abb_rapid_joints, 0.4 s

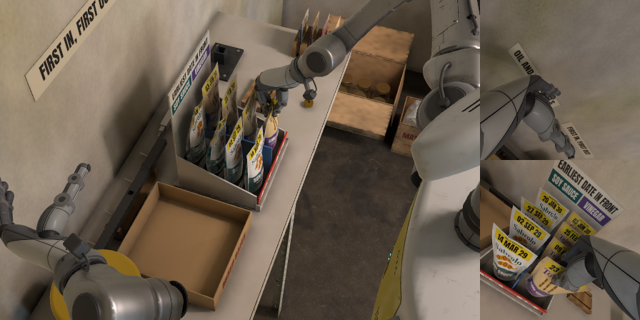R joints 56 95 -111 97 -58 -7 160, 483 -535 188, 2 1 -100, 100 4 2, 0, tips 16 39 135, 25 53 135, 7 53 136, -12 52 131. L joints 39 39 -25 138 19 -68 143, 621 91 639, 43 -90 2, -88 -42 24, 104, tips 9 10 133, 25 -112 135, 7 -113 135, -11 -113 131. Torso joints 939. Base. Camera 199 435 1294, 21 -57 -79, -94 -35 0
T_ROB_R: MoveAbsJ [55.6,94.9,-111.3,97.0,-58.1,-7.3,160.0], vmax, fine, tool0;
T_ROB_R: g_MoveTo 0.0;
T_ROB_R: Set_thumb [16.5,38.5,135.0];
T_ROB_R: Set_index [25.4,53.2,135.4];
T_ROB_R: Set_middle [6.6,53.0,135.8];
T_ROB_R: Set_ring [-11.5,52.0,131.4];
T_ROB_L: MoveAbsJ [38.7,39.0,-24.7,137.5,18.9,-67.8,143.5], vmax, fine, tool0;
T_ROB_L: g_MoveTo 103.7;
T_ROB_L: Set_thumb [8.8,9.9,133.1];
T_ROB_L: Set_index [24.9,-112.5,134.8];
T_ROB_L: Set_middle [6.5,-112.5,135.3];
T_ROB_L: Set_ring [-11.4,-113.2,131.3];
Set_torso [938.6];
Set_base [0.0,0.0,0.0];

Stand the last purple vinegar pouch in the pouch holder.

T_ROB_R: MoveAbsJ [46.9,93.0,-103.1,94.7,-64.9,-9.5,165.0], vmax, fine, tool0;
T_ROB_R: Set_thumb [17.6,47.6,132.4];
T_ROB_R: Set_index [24.1,48.4,133.5];
T_ROB_R: Set_middle [6.4,50.7,134.7];
T_ROB_R: Set_ring [-11.5,51.5,131.4];
T_ROB_L: MoveAbsJ [38.8,39.0,-24.6,137.5,19.0,-67.9,143.5], vmax, fine, tool0;
Set_torso [937.7];
